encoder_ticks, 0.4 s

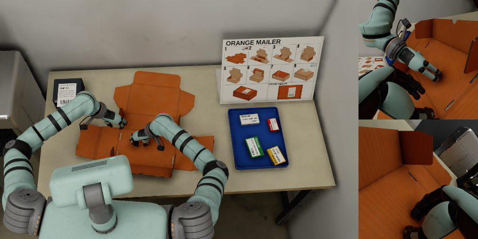R joints 49 26 -54 75 95 -67 -29, 465 -20 14, 0 -1 -100, 4 100 -1, 19, tips 13 22 104, 18 52 104, 4 54 104. L joints 53 37 -49 83 105 -74 -33, 501 78 97, 11 0 -99, 4 100 0, 26, tips 13 -19 104, 18 -58 106, 4 -56 105. Torso joints 285. Base. Camera -238 -185 1572, 47 1 -88, 6 -100 3
2601,2342,1436,2902,3125,1283,1715,19,13,22,104,18,52,104,4,54,104,2649,2472,1488,2996,3237,1209,1670,26,13,-19,104,18,-58,106,4,-56,105,285,0,0,2048

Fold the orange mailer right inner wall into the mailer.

2590,2332,1437,2883,3123,1295,1689,4,14,30,103,18,51,104,4,54,105,2717,2389,1514,2774,3276,1190,1540,29,13,-18,104,18,-60,105,4,-59,106,285,0,0,2048
